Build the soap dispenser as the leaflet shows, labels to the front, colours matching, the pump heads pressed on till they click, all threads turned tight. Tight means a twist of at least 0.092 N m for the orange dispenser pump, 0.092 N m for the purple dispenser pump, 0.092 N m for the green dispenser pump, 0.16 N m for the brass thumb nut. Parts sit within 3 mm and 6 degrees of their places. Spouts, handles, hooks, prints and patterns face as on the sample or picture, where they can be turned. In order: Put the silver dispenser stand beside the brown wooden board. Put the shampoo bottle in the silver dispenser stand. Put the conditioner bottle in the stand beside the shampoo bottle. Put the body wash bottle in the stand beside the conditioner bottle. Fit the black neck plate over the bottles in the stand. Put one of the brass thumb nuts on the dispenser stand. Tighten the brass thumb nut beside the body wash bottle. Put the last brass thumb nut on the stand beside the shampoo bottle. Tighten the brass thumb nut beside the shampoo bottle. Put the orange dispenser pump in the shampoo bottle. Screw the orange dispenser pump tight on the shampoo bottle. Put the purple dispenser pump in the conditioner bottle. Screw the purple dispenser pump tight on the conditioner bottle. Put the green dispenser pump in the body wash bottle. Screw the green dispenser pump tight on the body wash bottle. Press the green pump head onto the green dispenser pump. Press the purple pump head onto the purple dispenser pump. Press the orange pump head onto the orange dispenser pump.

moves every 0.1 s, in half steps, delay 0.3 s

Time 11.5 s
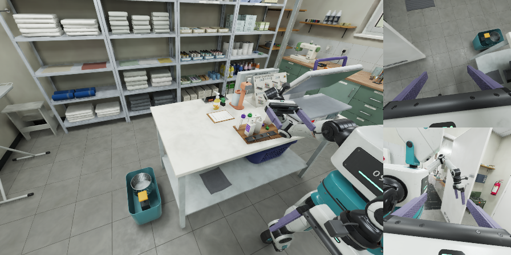C537 R599595377502507400400496498128e647650445 L561637283463593498472491596128e631547228

B573500490
B573500491
B573499491
B573499490
B573499490
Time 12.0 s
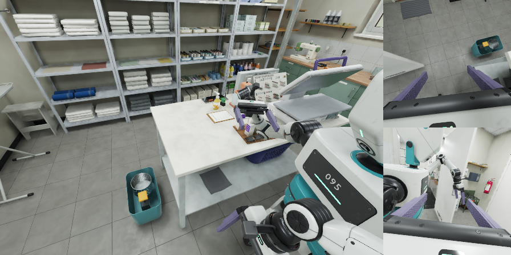C537 R560595374498507400400496502128e611650441 L519637282463593500476491597128e587547224

B572500491
B571500491
B569499491
B568499491
B566499491
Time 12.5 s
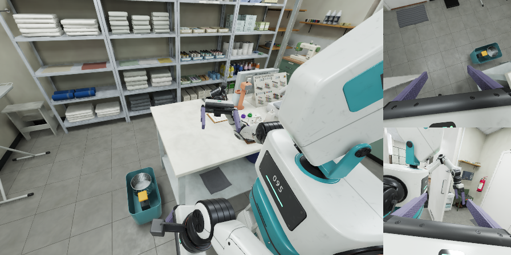C537 R525595373495507400400496505128e575650438 L481637283463593501479491597128e543547222

B564500492
B562500492
B560500492
B557499492
B554499493
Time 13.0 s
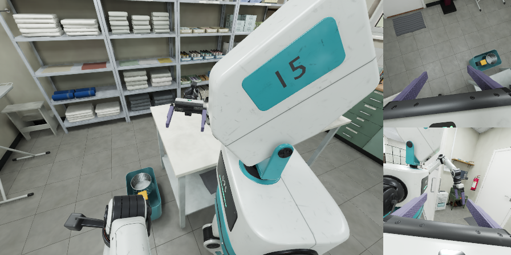C537 R491595374491507401400496508128e542650437 L443637284463593502483491598128e503547222

B551500494
B548500494
B545500494
B541500494
B537500495
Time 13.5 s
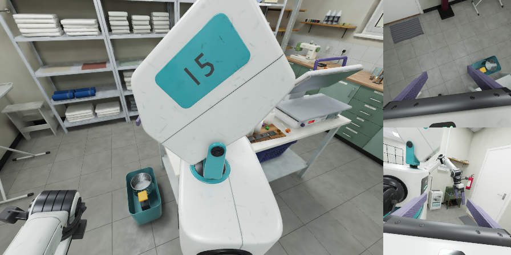C537 R460595375488507401401496511128e515650436 L410637287463593503485491598128e470547223

B533500496
B529500496
B525500497
B521500497
B517500498
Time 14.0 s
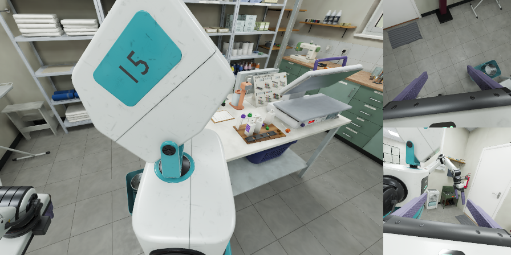C537 R442595376487507401401496513128e497650437 L390637289463593504487491599128e448547224

B513500498
B508500499
B504500500
hold
hold
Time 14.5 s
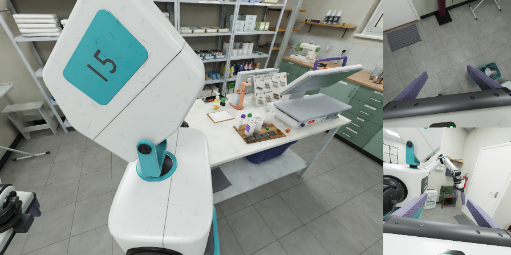C537 R435595377486507401401496514128e490650437 L383637290464593504488491599128e439547224

hold
hold
B500500502
B502500509
B505500521
B509500535
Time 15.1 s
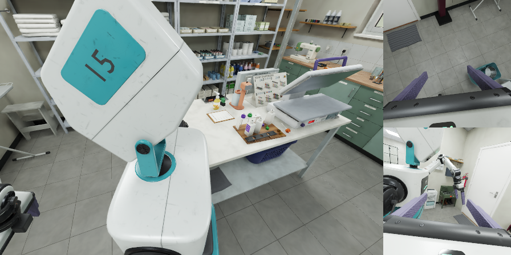C537 R435595376486507401401496513128e489650437 L383637290463593504488491599128e439547224

L499502498 B512501548
R498500496 B514501557
L500500496 B515501564
B516501570
B517501572
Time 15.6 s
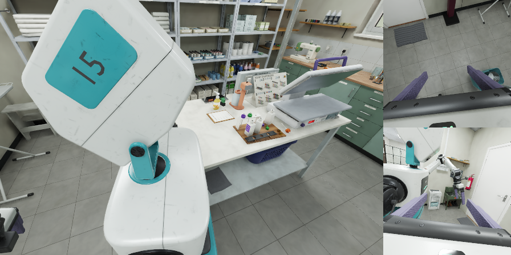C537 R419595364504507400400496496128e466650434 L383637269463593498471491595128e448547216

B517501571
B516501568
B514501563
R500500500500500500500 B512501554
L501500502 B510500544
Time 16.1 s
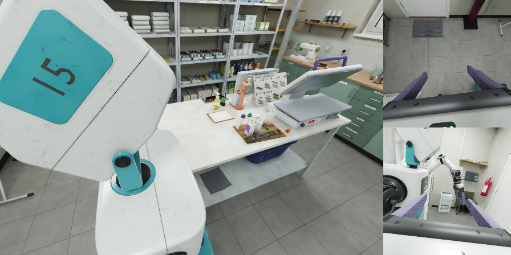C537 R401595342528507404404496471128e426650419 L390637241465593489448491585128e468548205

R499500503 B508500532
L499500503 B504500519
R501500502 B502500506
L499498503 B503500497
R501500502 B507500491
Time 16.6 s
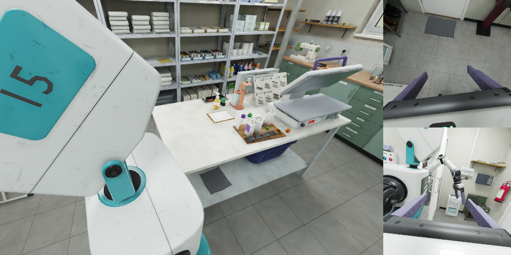C537 R393595326543507410410496457128e406650407 L397637225467593484436491576128e480548201

B512500487
B518500484
B522500479
R498500501 B526499474
B531499470
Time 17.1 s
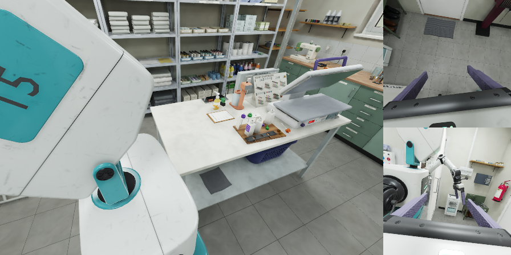C537 R390595327539507408408496460128e405650407 L390637226466593485439491578128e471547199

B535499466
B539499462
L498500501 B543498458
B547498455
B550498451
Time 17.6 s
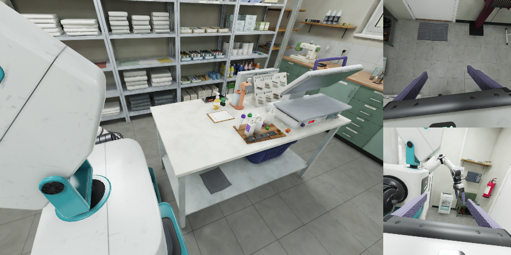C537 R377595329528507404404496472128e402650406 L364637229465593489449491585128e442547192

B553498448
B556497445
B559496442
B562496439
B564496437
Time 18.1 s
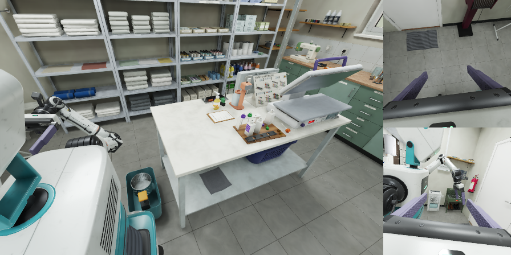C537 R355594337506507400400496494128e397650407 L321637242463593497468491594128e394547189

R500500500500500500500 B566496435
B568496433
R499502503 B570496431
B571496430
B572495430
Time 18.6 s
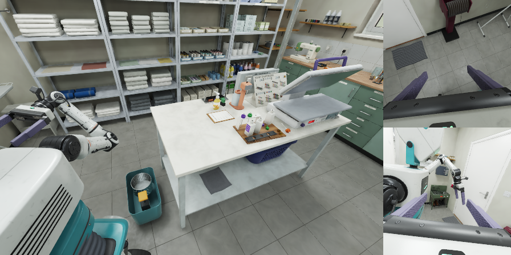C537 R332595352481507402402496519128e390650409 L275637269464593506493491599128e334547199

L501500502 B572495429
R501500502 B572495428
B573495428
B573495429
B572496430
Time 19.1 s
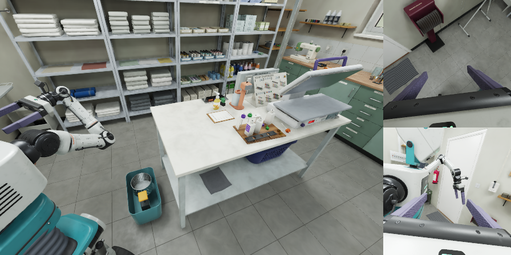C537 R314595373457507410410496543128e384650413 L238637306466593515518491598128e272547227

B571496431
B569495431
B568495433
B566496435
B565497437
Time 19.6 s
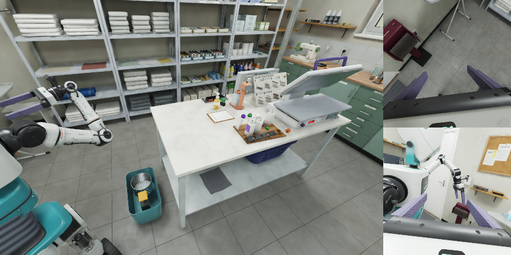C537 R300595402432507427427496568128e379650419 L207637361472593524546491588128e220547270

B562497439
B559497441
B557497444
B554497447
B550497451
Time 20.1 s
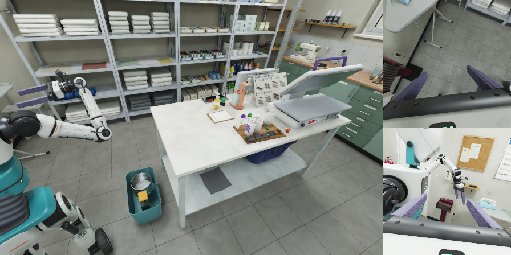C537 R295595425418507443443496582128e376650425 L196637404478593529564491576128e186547319

B547498454
B543499457
B539499461
L499500498 B535499466
R500500500 B531499470
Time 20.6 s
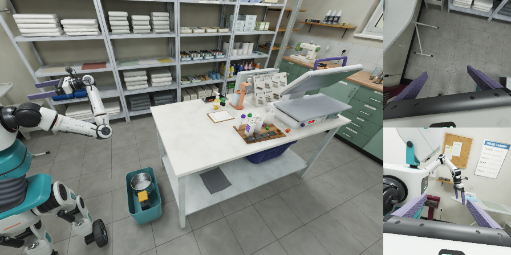C537 R296595447408507461461496592128e375650430 L194637447485593533578491561128e168547362

B527499474
B522499478
B517500483
L499498498 B513500487
R499498498 B509500492
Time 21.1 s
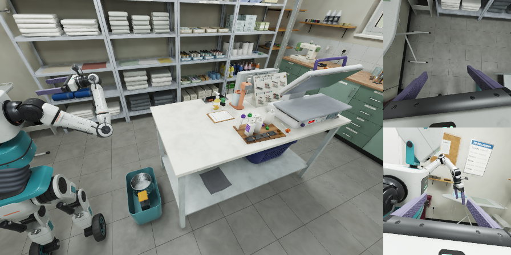C537 R297595457405507470470496595128e375650434 L197637468488593535584491553128e162547389

hold
hold
hold
hold
hold
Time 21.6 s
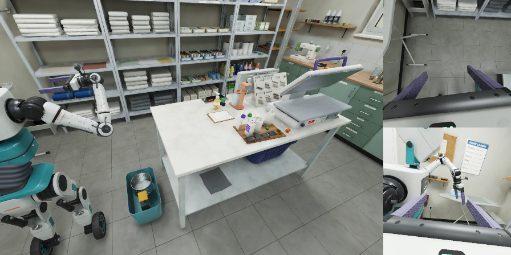C537 R298595460404507473472496596128e375650435 L197637473489593535585491551128e160548395

hold
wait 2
B503500498
B508500494
B513500491
B518500488
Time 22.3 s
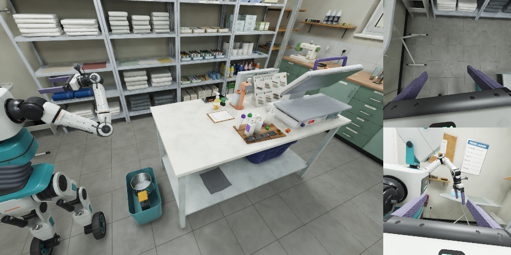C537 R298594460404507473473495596128e375650435 L198637473489593535586491551128e160547395

B522500485
B526499482
B530499480
B535499477
B539499474
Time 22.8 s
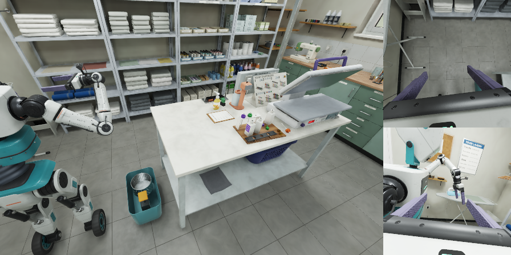C537 R298594468403507478478496597128e374650439 L199637486491593536588491547128e157547411

B543499471
L501500502 B546499468
B549499466
B553498464
B556498462
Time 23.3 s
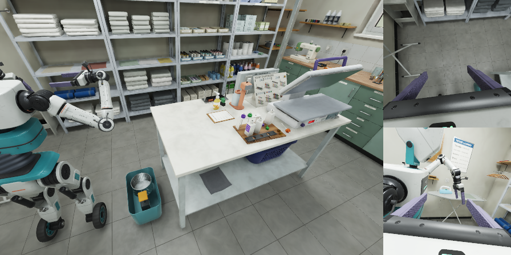C537 R300595486401507488488496599128e372650449 L203637514495593537592491537128e154547443

B559498460
R502500499 B561498458
B564497457
B566497455
B568497454
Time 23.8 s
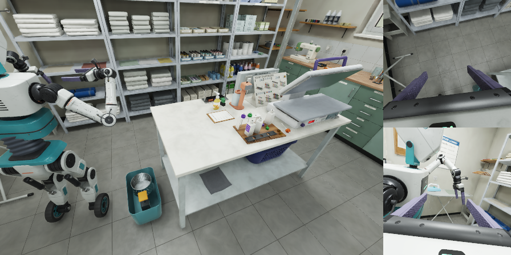C537 R306594510400507504503496600128e371650462 L214637553500593537597491523128e155547490

B569497453
L502500499 B571497452
B572497451
B572497451
B572496450
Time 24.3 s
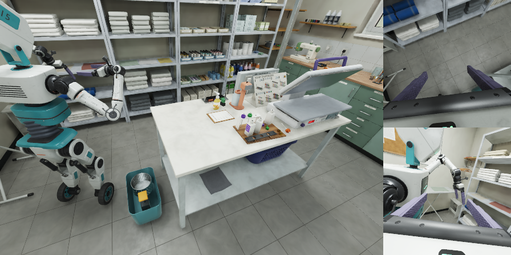C537 R318594537403507522521496598128e373650479 L235637596507593536599491505128e166547545

B573496450
B573497451
B572497451
B571497451
B570497452
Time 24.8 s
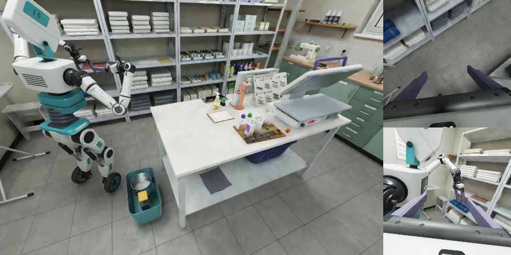C537 R338595566409507542541496591128e379650495 L270637641514593534598491484128e188547601

B569497453
B568497454
L500500500 B566497455
B563498457
B561498459
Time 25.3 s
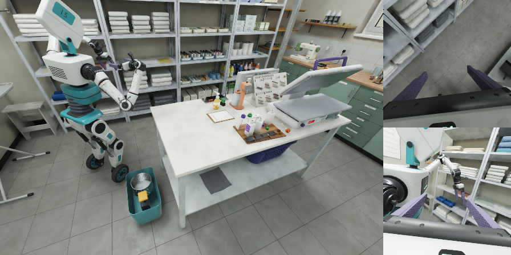C537 R357595585418507556556496583128e387650510 L303637671520593531594491467128e219547649

B558498461
B555498462
B552498464
B549498467
R500500500 B546499469
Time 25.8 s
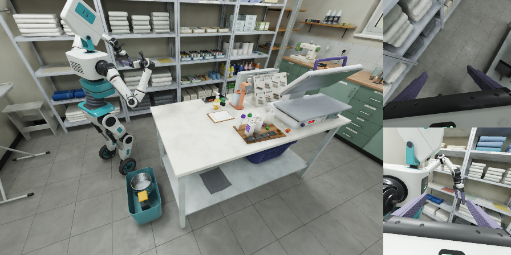C537 R380595601429507570570496572128e396650521 L342637695525593527587491452128e252547685

B542499471
B538499474
B534499477
B529500480
B525500483
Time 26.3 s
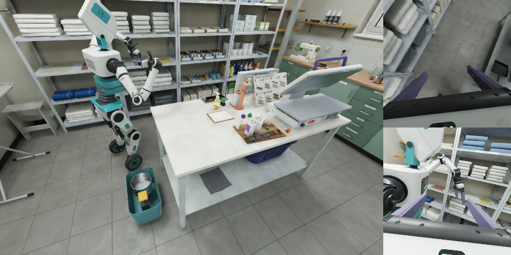C537 R396595609436507577577496564128e404650529 L367637706527593524581491443128e281547708

R498500501 B521500486
L498500501 B516500489
B512500492
L497498499 B507500495
B503500498
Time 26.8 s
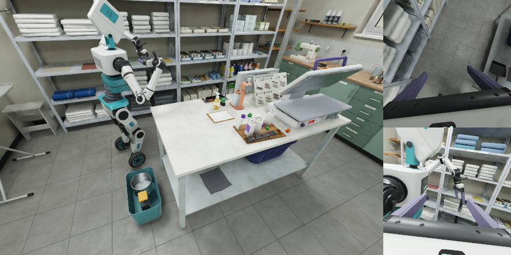C537 R406595613441507580580496559128e408650532 L383637712529593523578491438128e296548720

B501500496
B502500490
B503500483
B505500476
R499500498 L502500499 B506500470
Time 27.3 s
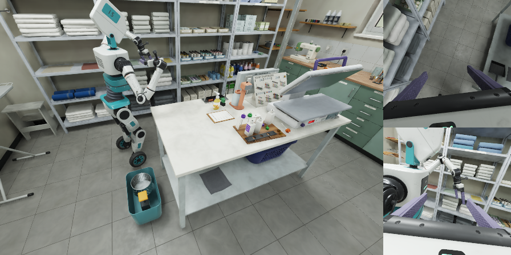C537 R407595612443507582582496557128e408650532 L387637711530593522576491435128e300548722

B508499463
B509499457
R502500499 B510500451
B511500446
L500500500 B512499441
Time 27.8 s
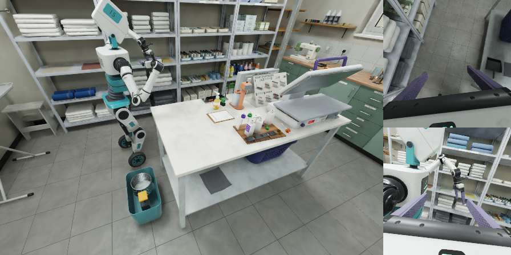C537 R409595604454507588588496547128e400650523 L401637704532593518567491427128e317547725

B512499436
B513499432
R499500498 L499500498 B514499428
B515499425
L502500499 B515499423
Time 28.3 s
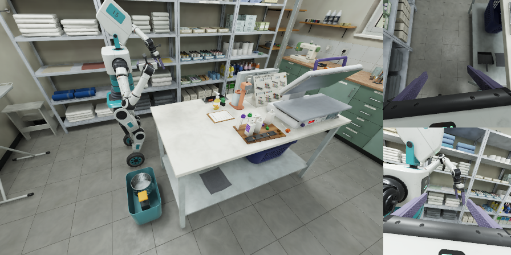C537 R409595586476507597597496524128e381650511 L426637686535593510548491413128e349548726

B516499421
B516499419
B516499418
B516499418
R500500500500500500500 B516499419
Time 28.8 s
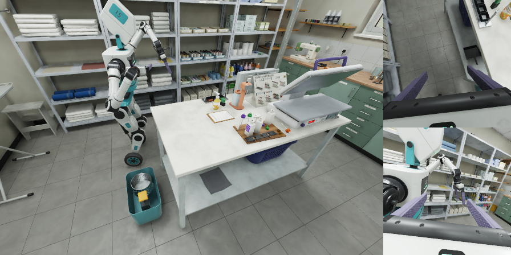C537 R403595563510507599599496491128e355650501 L452637652537593498517491402128e389547716

R500500500 B516498420
B516498421
B515499423
B514499426
B514499429
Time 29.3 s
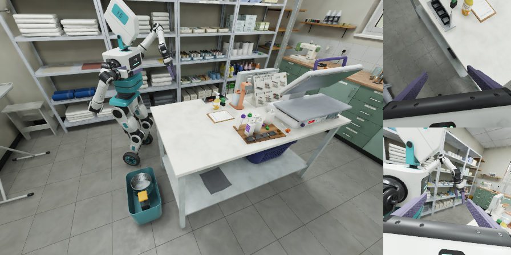C537 R392595546537507593593496463128e325650500 L464637617535593488489491401128e425547694

B513499433
B512500438
B511500442
B511500447
B510499453
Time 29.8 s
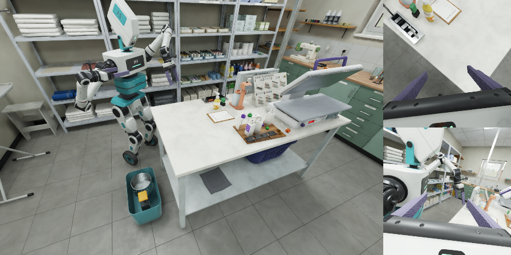C537 R376595532562507578578496438128e301650507 L465637580529593478460491409128e449547667

B508499459
R501500502 L499500503 B507500465
B506500471
B504500478
B503500485
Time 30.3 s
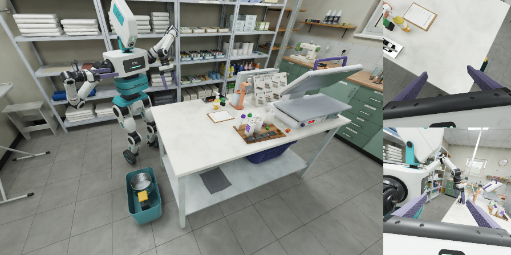C537 R366595527574507567568496426128e286650515 L462637560526593474447491416128e460547647

R500500500 L501498502 B501500492
hold
hold
hold
hold
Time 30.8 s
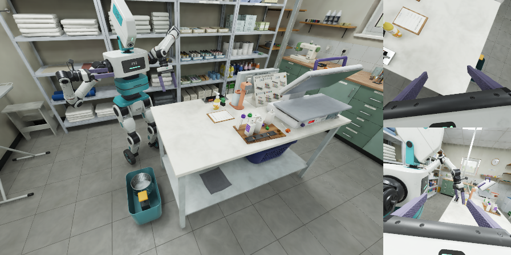C537 R363595525577507564564496423128e282650518 L460637555524593472443491419128e463548641

R498524496496502505460 L520500512501494502460
R494550494490506510460 L543500524501488502460e522520527
R492578489486508517460 L567500539503484501460e536536542
R490600485482510521460 L584502550504478503500e541550550
R489614483478512526466 L596502555504474503463e536552553
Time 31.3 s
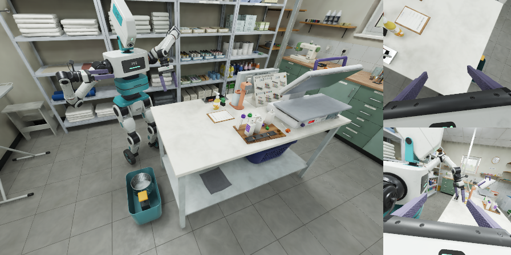C537 R362602524578514561562495422104e282651520 L467637558525593474448491415118e465550644

R486618483477514529500e465502553 L601500559505474502500e530550550
R483618482476514527500e443482563 L602500561505474502500e525546546
R482620480476512527500e439472563 L602502561504472503500e519544540
R482620480477512529500e452478558 L601508559505472502500
R484618479477514529500e473494556 L600514557504472500500e512534523
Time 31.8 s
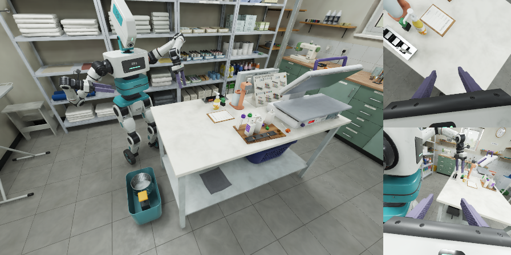C537 R359631520578541547554492416066e274654534 L491637573527595483467493406070e474563658

R481618478476514527500e490506556 L596526555504472498500e515540519
R481616478476512527500e494508556 L594538556504472498500
R481616478478512526500e496504555 L592546552504474498500e512532505
R480616477478514526500e496504555 L590550551504474495500e514542501
R479616478477514529500e498504551 L591552553504474495500e513538495
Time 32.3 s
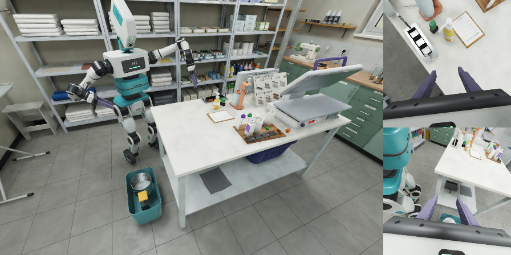C537 R354667514568570523546485412059e267652551 L521644590529596495497496400070e478574664

R479614478477514529500 L591552553503472496500e511528487
R477614478476514527500 L590552551503472496500e510526481
R477614478476514527500 L586552549502474495500e511524474
R477608478476514527500 L579552544502478495500
R480600479479512525500 L565550535503482496500
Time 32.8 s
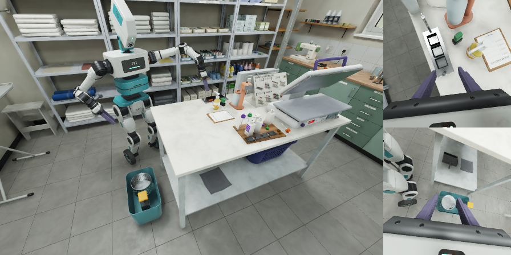C537 R349697508551586501539478411059e268654565 L544657604530595506520499402070e482583662

R482578485484510520500 L544540522503488496500
R487554489487508514500 L525528509501494497500
R492528493 L510514501
L504504498499498498500
hold
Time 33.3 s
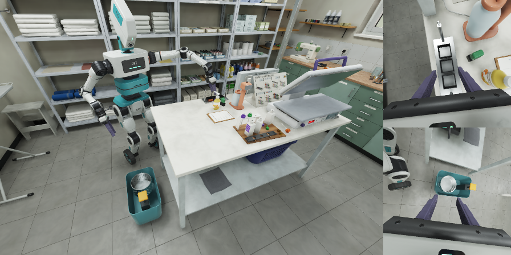C537 R344722504532593481535470412059e272657573 L559670613531594512535500406070e484590654

hold
L503510501
L506522503
L509534504500502500500
L512540505
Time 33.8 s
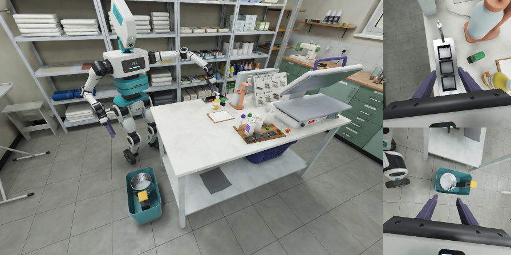C537 R344722504532593481535469412059e273658573 L560672613532594512536500407070e484591654

L513542507
L513538507
L512530505
L508522502
hold
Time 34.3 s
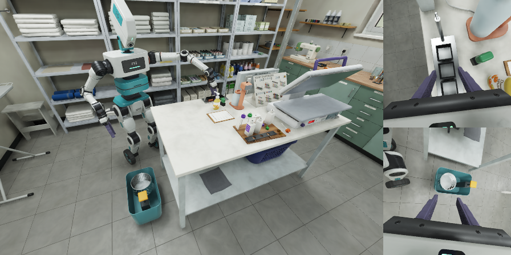C537 R344722504532593481535469412059e273658573 L563682614532594512535500406070e485597651

L500504500
L500500500500500500460
L500500500500500500460
L500500500500500500460
hold
L502500499500500500460
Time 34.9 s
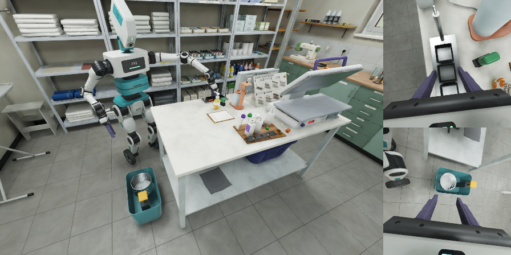C537 R344722504532593481535469412059e273658573 L564684614532594512535500406070e485599649

L500500500500500500490
L500500500499500498490
L500500500500500500490
hold
hold
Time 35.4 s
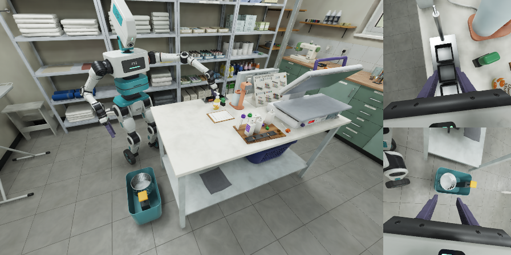C537 R344722504532593481535470412059e273658573 L564684614532594512535500406054e485599650

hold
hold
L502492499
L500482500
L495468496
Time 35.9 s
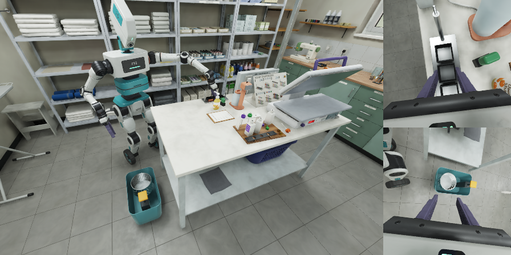C537 R344722504532593481535469412059e273658573 L564684615532594512535500406054e485599649

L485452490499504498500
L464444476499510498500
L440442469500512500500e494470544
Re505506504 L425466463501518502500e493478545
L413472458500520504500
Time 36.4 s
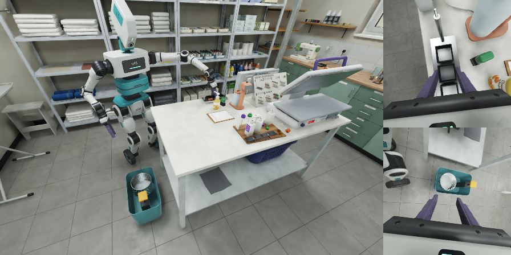C537 R344722504532593481535469412059e273657573 L560676612533594510531500405054e484593654

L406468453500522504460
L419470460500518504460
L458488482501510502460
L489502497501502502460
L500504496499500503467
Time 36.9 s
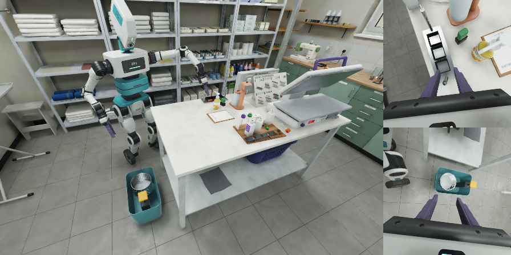C537 R344722504532593481535469412059e273658574 L538666601533594504514500401044e482587663

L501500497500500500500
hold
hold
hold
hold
